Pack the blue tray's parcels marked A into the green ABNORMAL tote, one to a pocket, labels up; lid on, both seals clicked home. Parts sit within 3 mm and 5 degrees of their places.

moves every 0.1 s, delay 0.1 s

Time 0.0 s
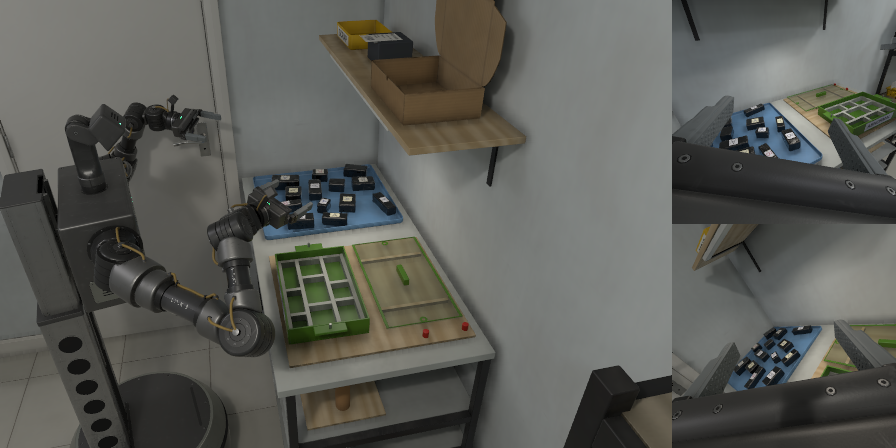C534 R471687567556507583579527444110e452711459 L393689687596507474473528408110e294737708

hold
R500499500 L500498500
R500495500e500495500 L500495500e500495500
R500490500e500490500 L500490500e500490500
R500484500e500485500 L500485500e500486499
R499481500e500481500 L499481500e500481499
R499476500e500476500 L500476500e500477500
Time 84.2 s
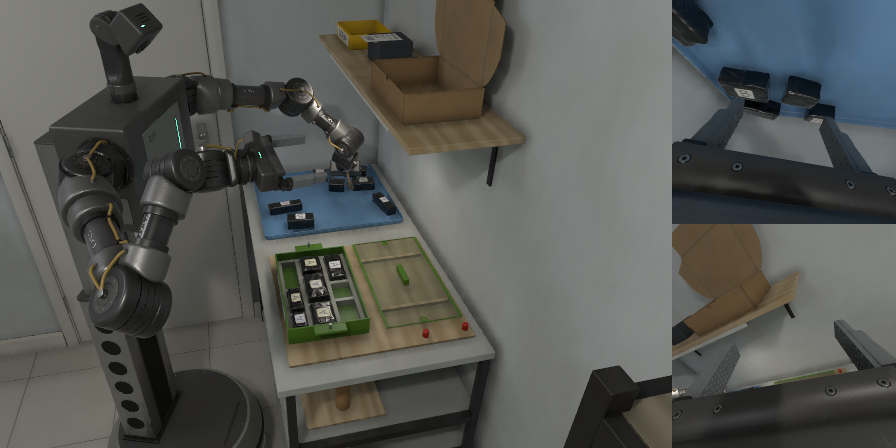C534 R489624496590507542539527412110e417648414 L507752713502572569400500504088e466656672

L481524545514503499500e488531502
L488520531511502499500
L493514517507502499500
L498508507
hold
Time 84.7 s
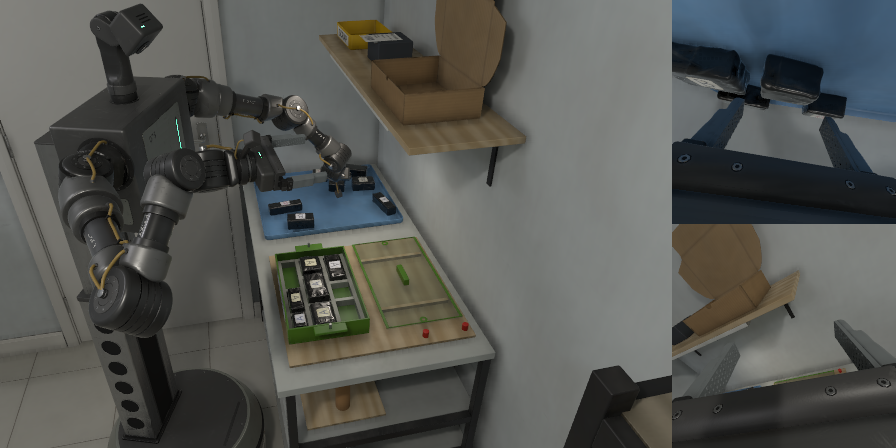C534 R490624496590507542539527412110e417648414 L500761730506558581400500508088e461670673

hold
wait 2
L500505502
L500510505
L500517508
L501520510500499500500
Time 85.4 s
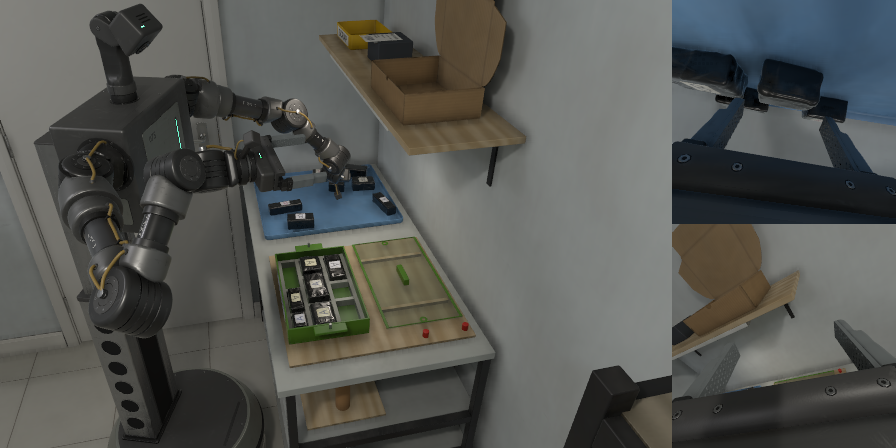C534 R489624496590507542539527412110e417648414 L500764732506558581400500508088e460673672

L501518508
L501511505500500500500
L500504502
hold
hold
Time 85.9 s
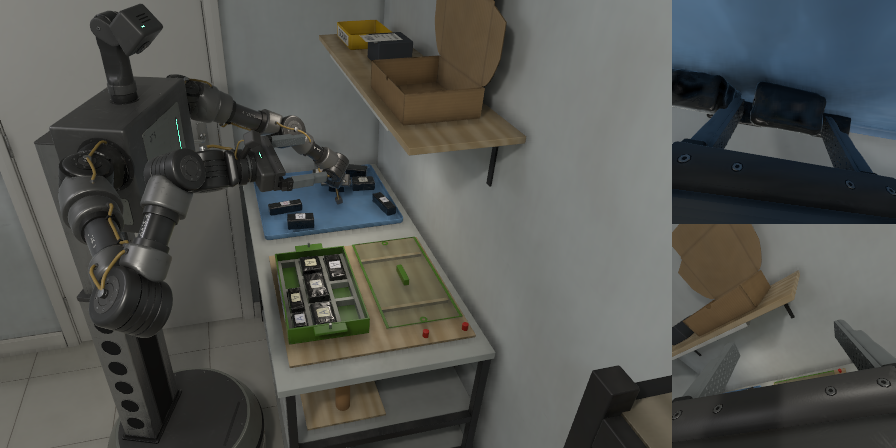C534 R490624496590507542539527412110e417648414 L500771735506558582400500507088e458684665

L500500500500500500470
hold
L500500500
hold
hold
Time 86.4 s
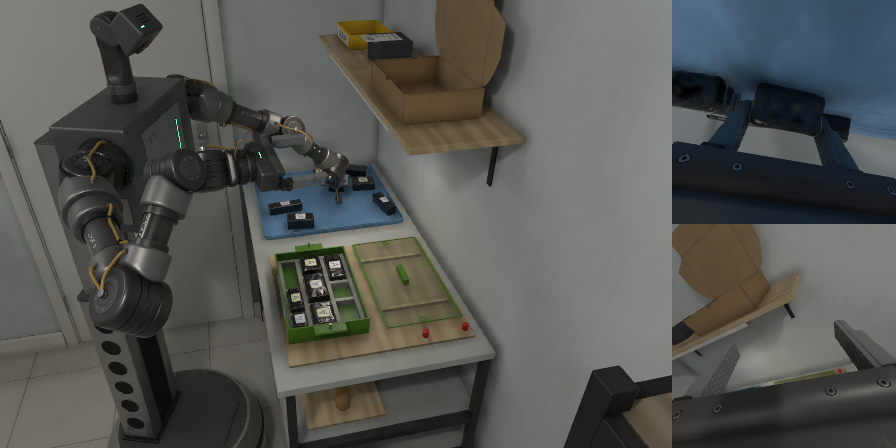C534 R489624496590507542539527412110e417648414 L500771735506558582400500507066e458684665

hold
hold
L500500500500500500490
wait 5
L500495500
L499490500
L498483498497499500500
L494478493493498500500
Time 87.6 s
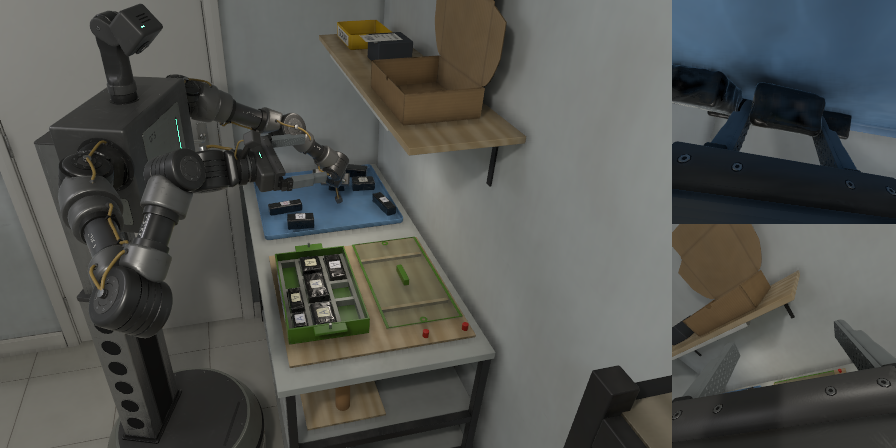C534 R490624496590507542539527412110e417648414 L500768735506558581400500507065e459678670

L488476484486495501500
L481478475480493501500
L476483466474492500500
L473488461471491500500
L475494459470491499500
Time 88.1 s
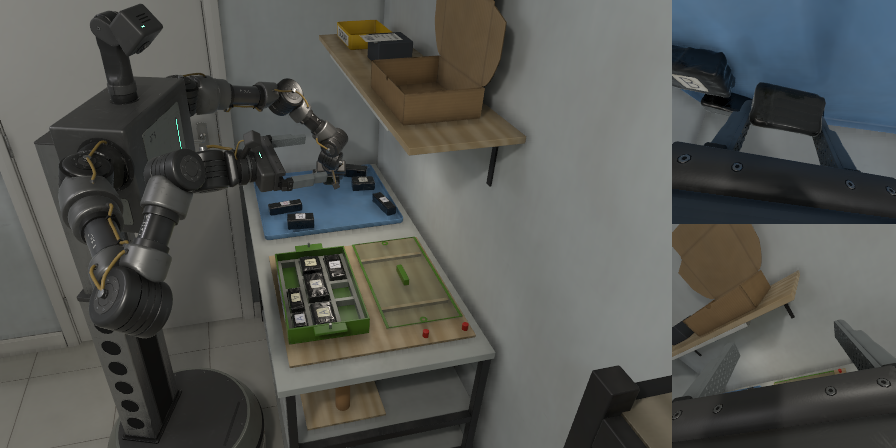C534 R490624496590507542539527412110e417649414 L494759725500577564400501499065e455658686

L479497460469491498500
L486500464469490497500
L492502468469490496500
L500504473469491495500
L506505479470491494500
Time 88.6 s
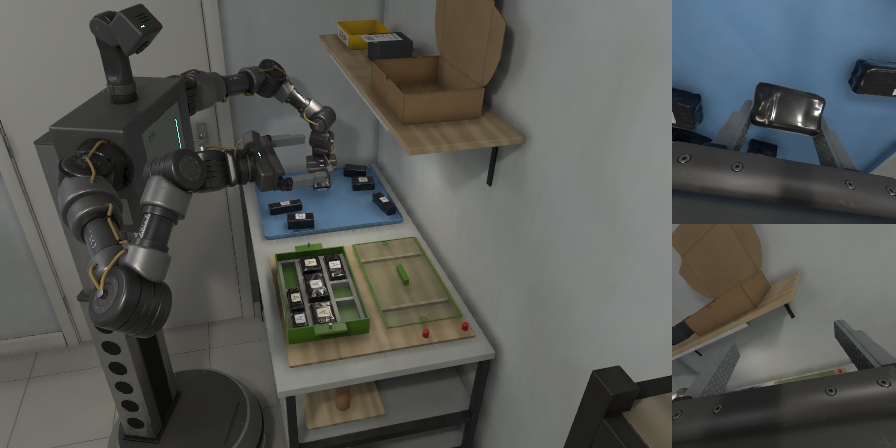C534 R489624496590507542539527412110e417648414 L485757707498599517402501483065e440649701

L513507485470491493500
L518510490471491492500
L522515493471491490500
L523519497473491490500
L518522500479493492500
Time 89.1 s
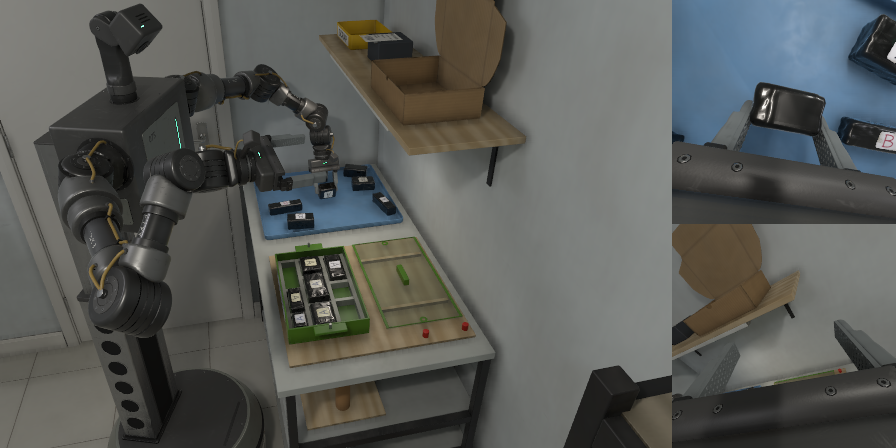C534 R489624496590507542539527412110e417648414 L493763699513592463406500466065e437660701

L512522500485495493500
L506518500491497496500
L501511500
L500505500499499499500
hold
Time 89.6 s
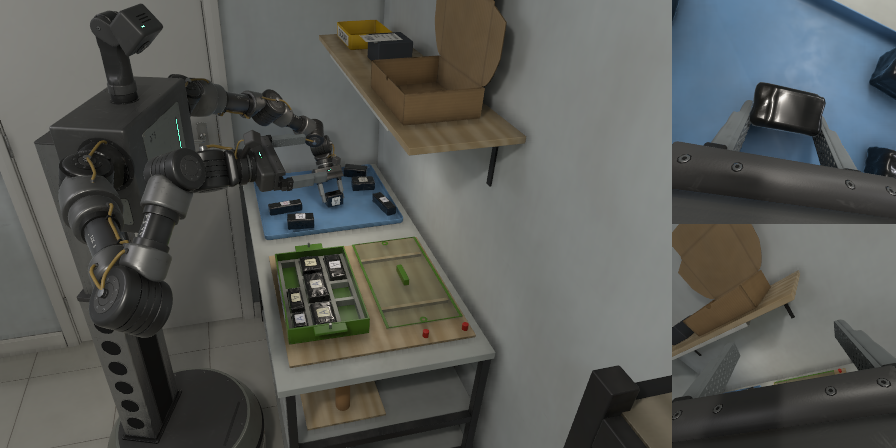C534 R490624496590507542539527412110e417648414 L497771699522582448408500460065e440674694

L499501500
hold
hold
L500500500
L501502500
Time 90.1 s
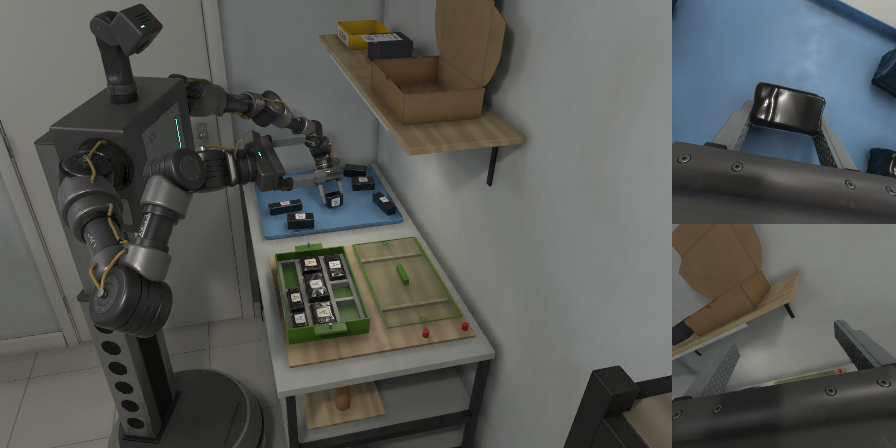C534 R489624496590507542539527412110e417648414 L497771699524582448409500460065e439674694

L501503500499501500500
L501504499
L500505500500500500500
L500505500
L500500500500500500500
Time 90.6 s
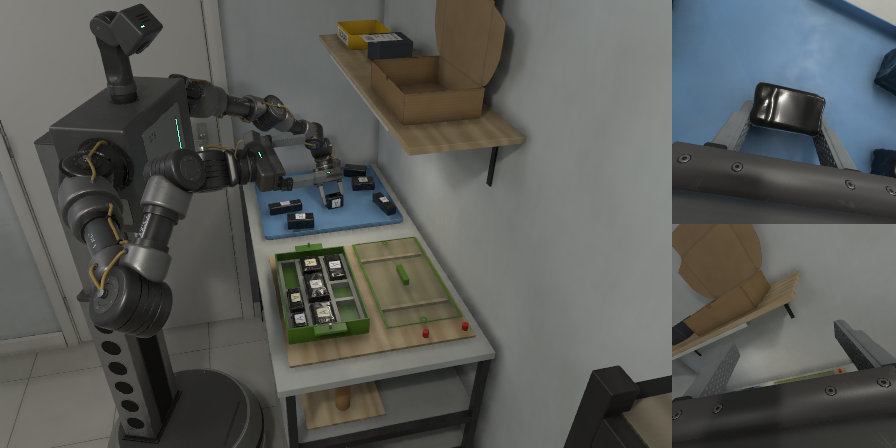C534 R489624496591507542539527412110e417648414 L497772699523581447408500460065e440677691

hold
hold
hold
hold
hold
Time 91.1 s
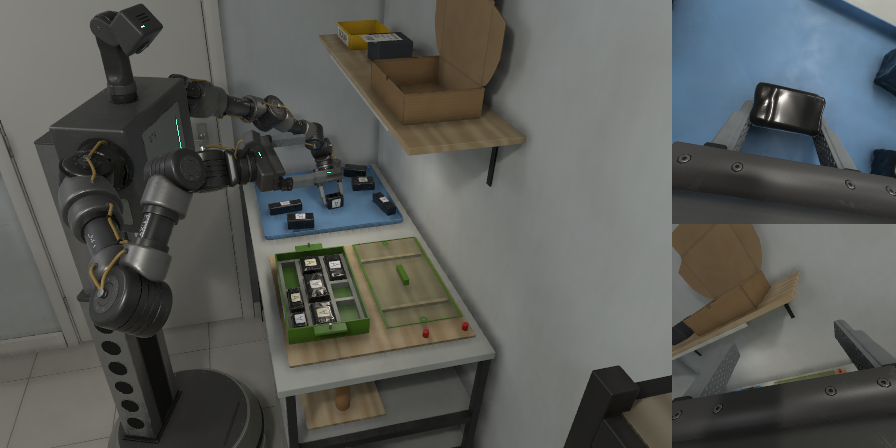C534 R489624496591507542539527412110e417648414 L497772699523581446408500460065e441677691

L499500500501500500515
hold
hold
hold
hold
hold
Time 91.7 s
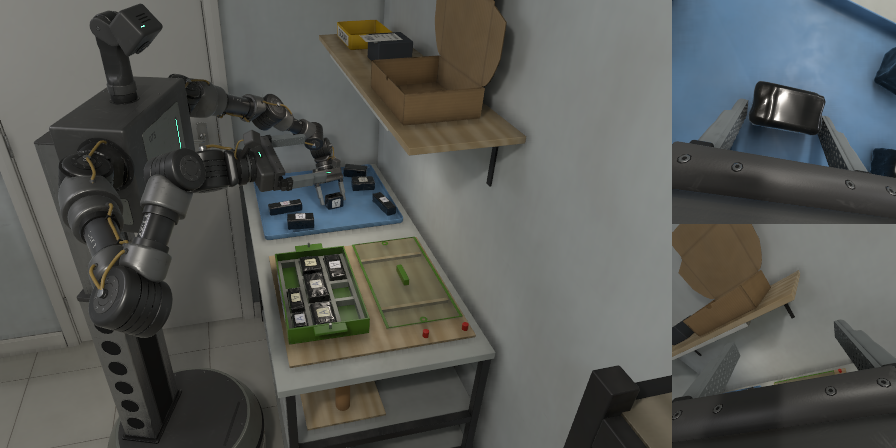C534 R489624496590507542539527412110e417648414 L497772699523582447408500460080e440676692

L501499500504500502500
L501499499508500504500
L502498498516500507500
L501498497523500510500
L501497496527500512500
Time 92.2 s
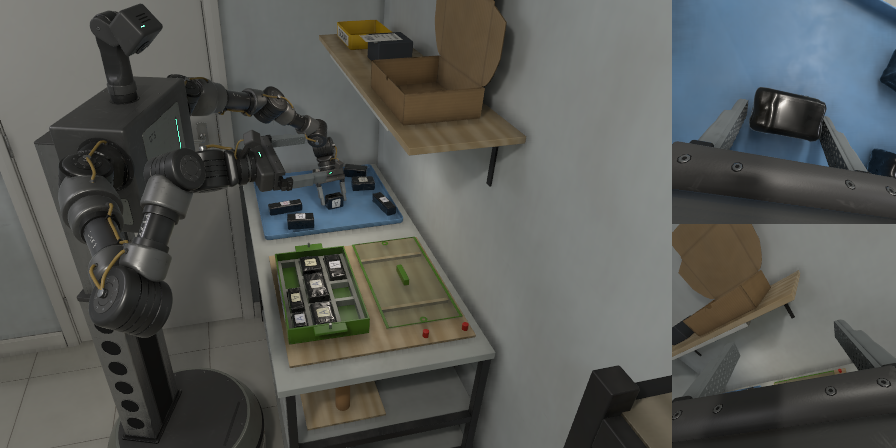C534 R489624497591507542539527412110e417648414 L498772698517590460408500460080e441671694

L501497496529500512500
L501498496529500513500
L502499496530501513500
L502501497530500513500
L502502497529500513500
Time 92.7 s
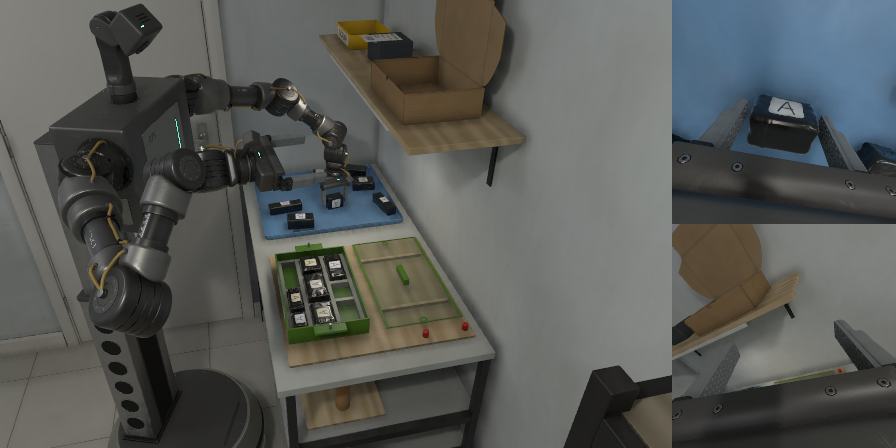C534 R489624496591507542539527412110e417648414 L498771697496600509408500460080e452662688

L502502497528500512500
L502502496527500512500
L501501496522500509500
L501501496515500506500
L500501498508500503500
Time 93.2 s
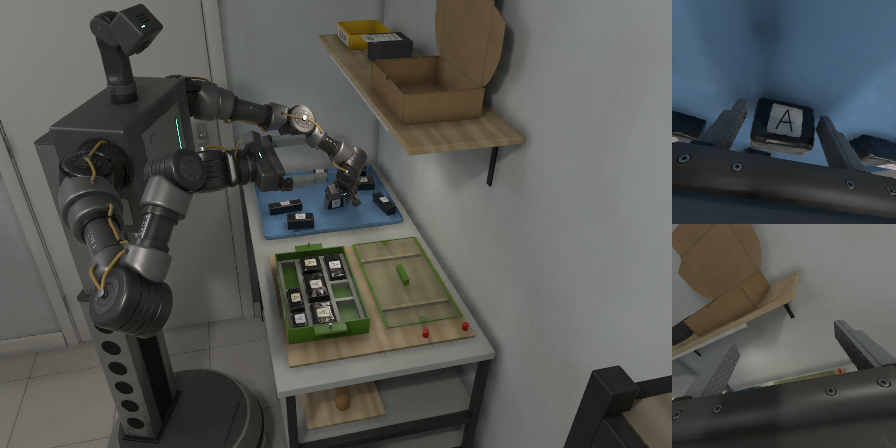C534 R490624496591507542539527412110e417648414 L499772695479585549408500460080e468673657

hold
hold
hold
hold
L499500500
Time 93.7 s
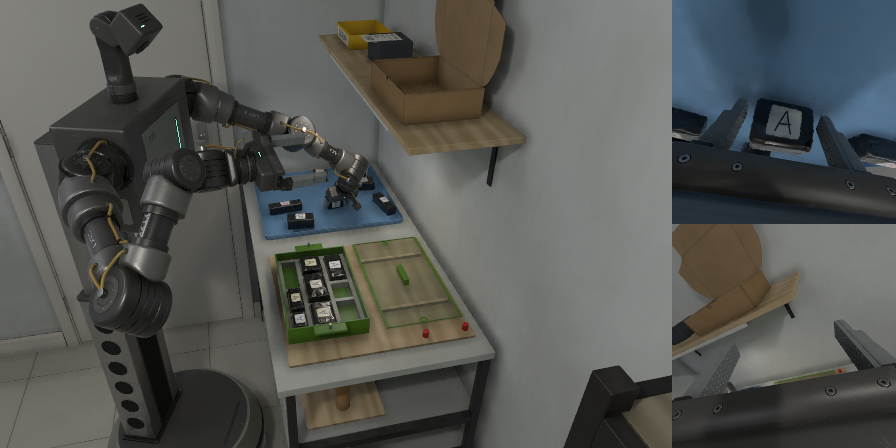C534 R489624497590507542539527412110e417648414 L499772695477582553408500460080e468678649

L498499500500500499478
L499499500
L500500500499500500500
hold
hold
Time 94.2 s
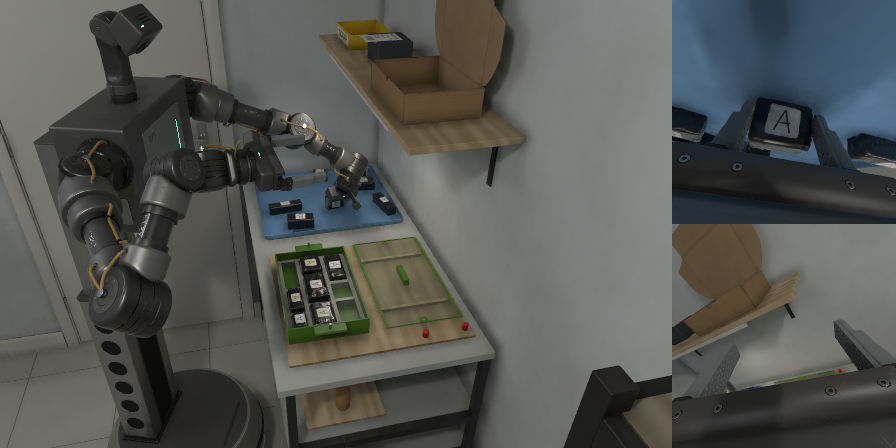C534 R489624496591507542539527412110e417648414 L499772695478582552408500460065e468677651

L499501500500500500492
hold
hold
L499497500
L499491500
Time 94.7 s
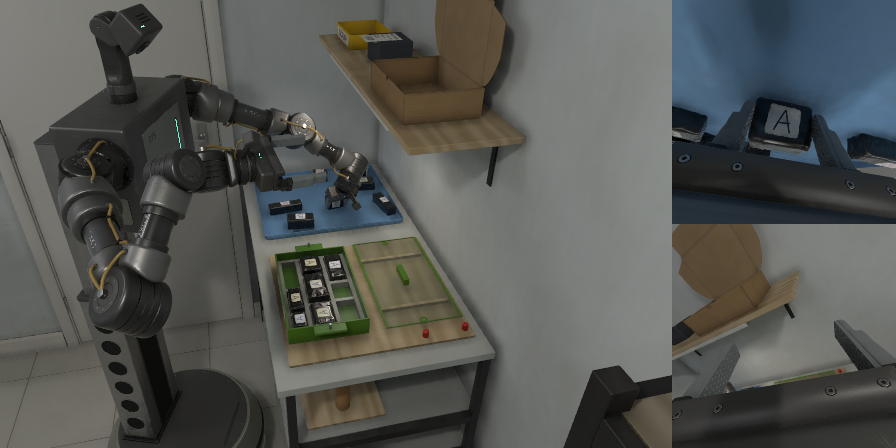C534 R489624496591507542539527412110e417648414 L499772695478582553408501460065e468677651

L501482500498499499500
L502476499497497498500
L503474495493493496500
L506476491488488494500
L515479483484484491500
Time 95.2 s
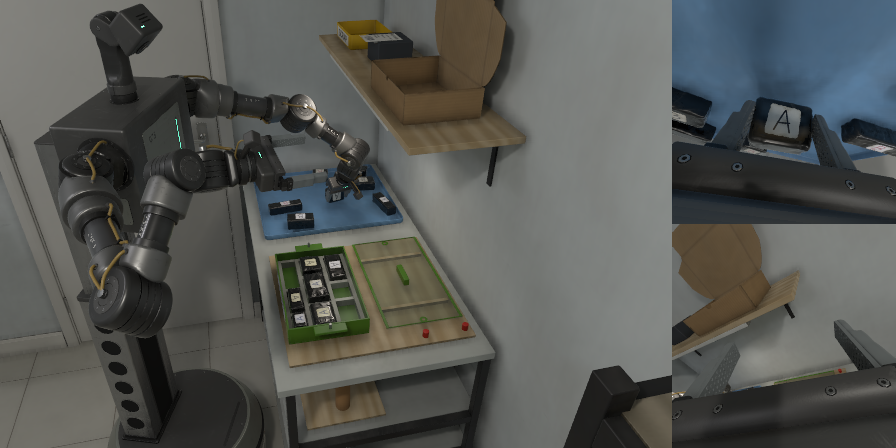C534 R489624496590507542539527412110e417648414 L500762694478586545411501455065e469666661

L524482475481481488500
L534484465481480486500
L542484457482480485500
L545485450484481485500
L546486446486482485500
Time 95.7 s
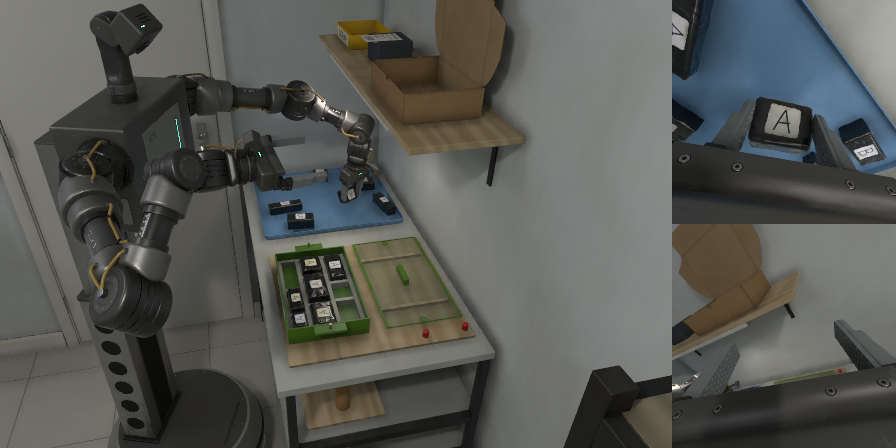C534 R489624497591507542539527412110e417648414 L516753677490599510431501428065e468657668

L544488443488483484500
L542490440489484484500
L536491439490484484500
L530492436491485484500
L523493434492485483500
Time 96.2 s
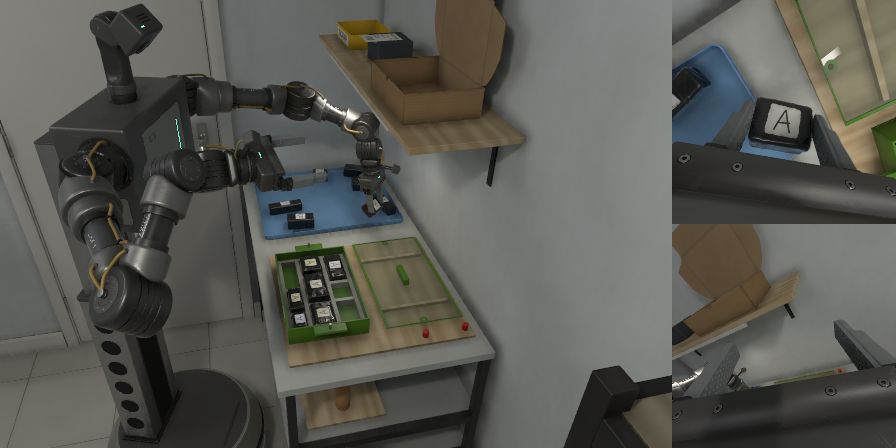C534 R489624496590507542539527412110e417648414 L536748648517598492456500410065e469657666

L515493432493485483500
L505494433495486484500
L497495432496486484500
L489497433496487484500
L482498436497487485500
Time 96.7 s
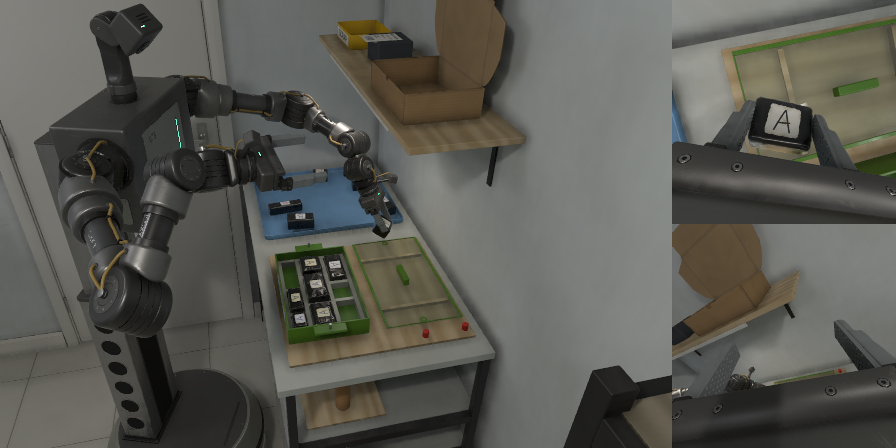C534 R489624496590507542539527412110e417648414 L541745614546588491480500402065e468663664

L474499438498488486500
L469499443499489487500
L464501446499489487500
L460503448500489487500
L457506451501489487500
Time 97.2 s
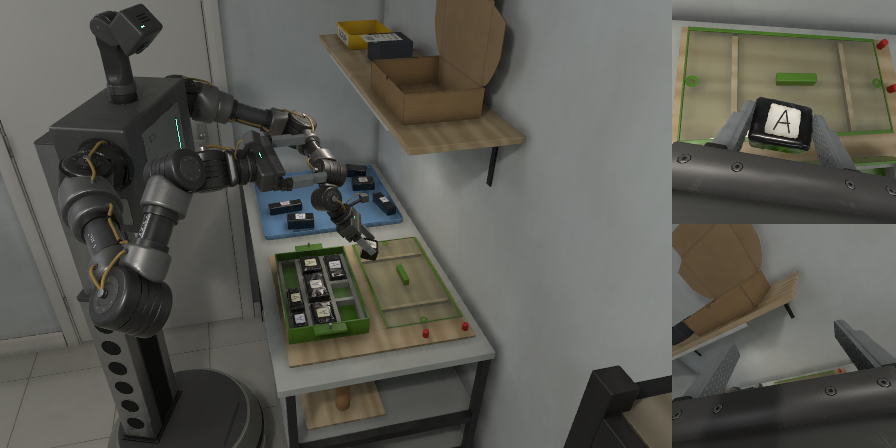C534 R489624496591507542539527412110e417648414 L526744584567574500500499400065e469675650

L457508455501489487500
L462513463501490488500
L468518472502491490500
L479522483501494493500
L489522492501496496500
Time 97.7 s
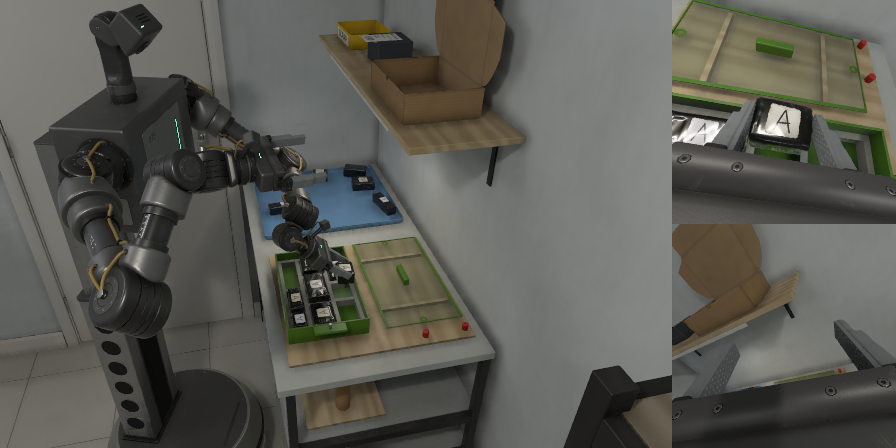C534 R489624496591507542539527412110e417648414 L507751565579560514517500402065e461696626

L497517498500498498500
L499511500
L501505501
hold
hold
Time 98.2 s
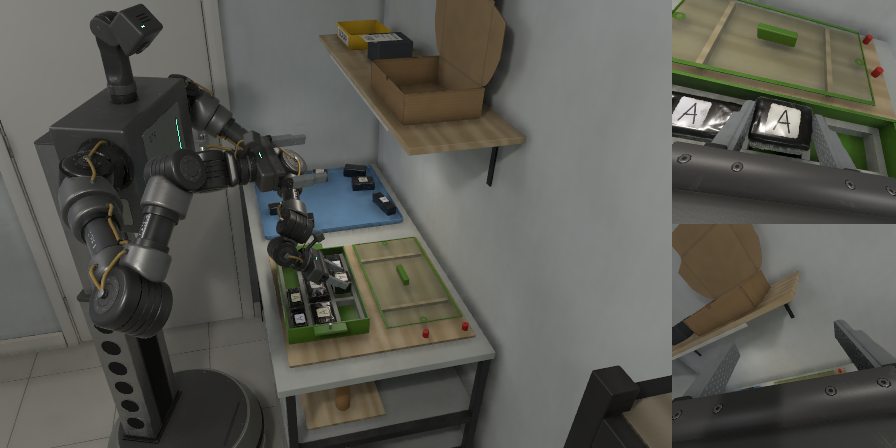C534 R489624496590507542539527412110e417648414 L506757563580558516520499402065e461695619

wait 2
L500501500501500500500
L500502500
L500504499
L501505499
L500505500
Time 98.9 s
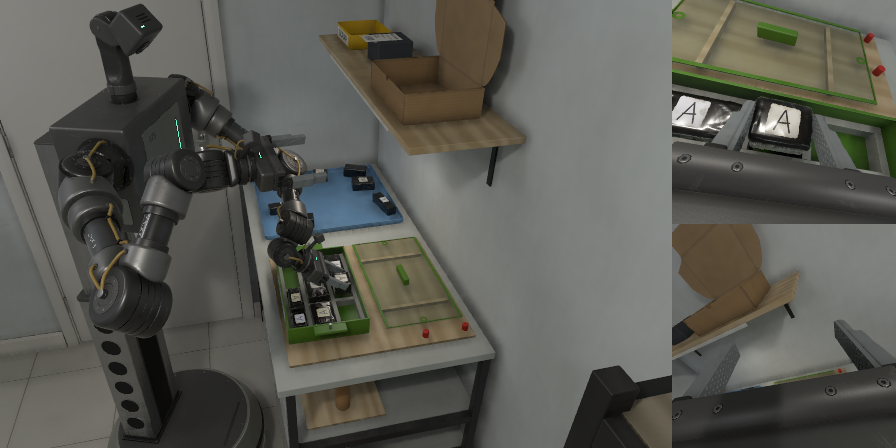C534 R489624496591507542539527412110e417648414 L506758563580558516520500402065e461695619

L500505501
L500506501
L500506500
L500506500
L500506500
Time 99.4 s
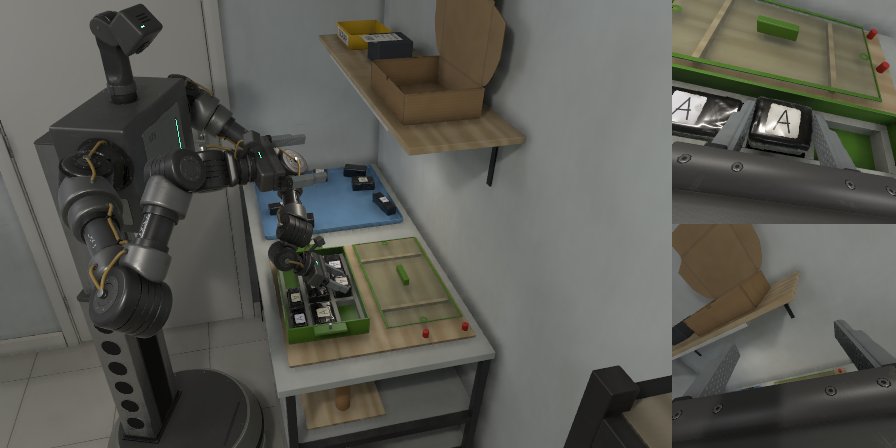C534 R489624496591507542539527412110e417648414 L506761563580558516520500402065e462694617

L500506500
L499506500
L499506500
L500506500
L500504500
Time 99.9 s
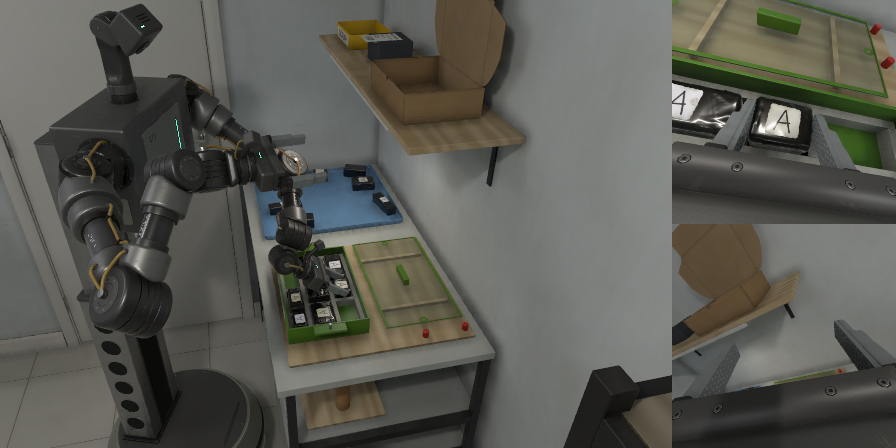C534 R489624496591507542539527412110e417648414 L506765563580558516520500402065e462694615

hold
L500500500500500500500
hold
hold
hold
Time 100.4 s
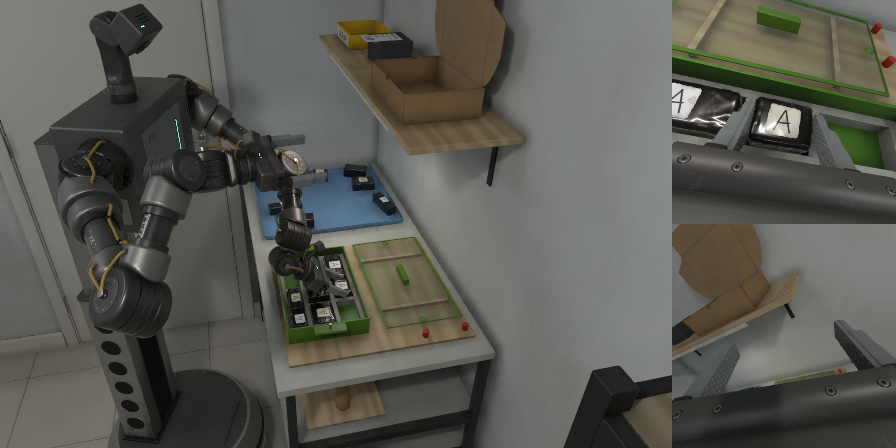C534 R489624496590507542539527412110e417648414 L506765563580557516520500402065e462693614

hold
hold
L499500501500500500510
L499500501500501500505
hold
L501500500500500500500
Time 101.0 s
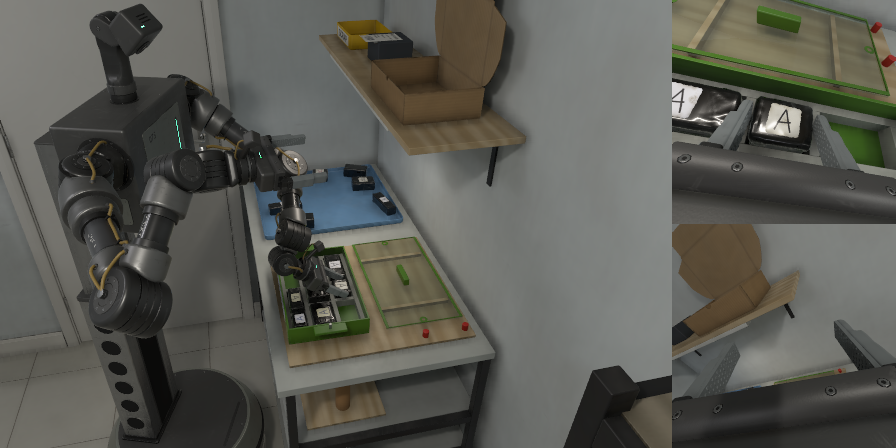C534 R489624496590507542539527412110e417648414 L506765563580557516519500402070e462693615

hold
hold
hold
L499495500
L499490500
L500481500
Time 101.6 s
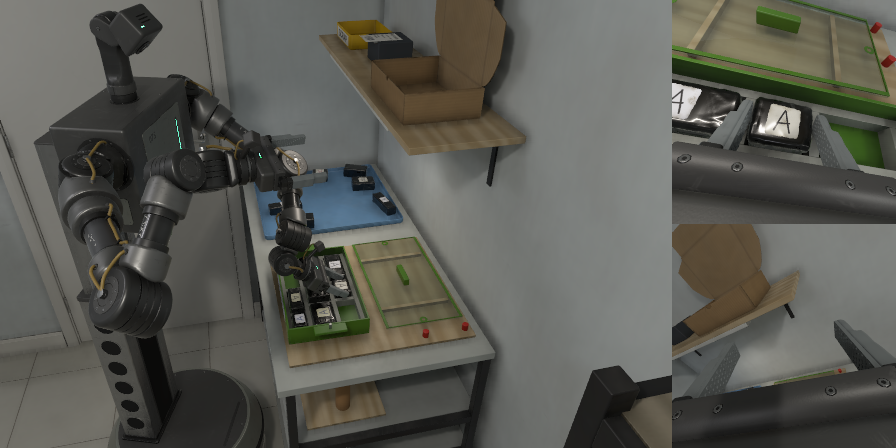C534 R489624496590507542539527412110e417648414 L506765563580557516519500402070e462693615

L500473500
L500463500
L500455500
L500454500
L500459501
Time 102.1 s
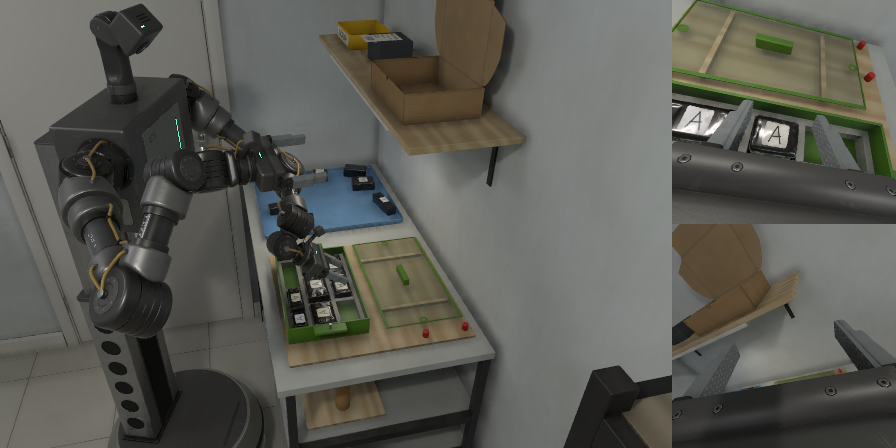C534 R489624496590507542539527412110e417648414 L506749563580558516519500402070e458699622

L500469501
L500480500
L500490500
hold
hold
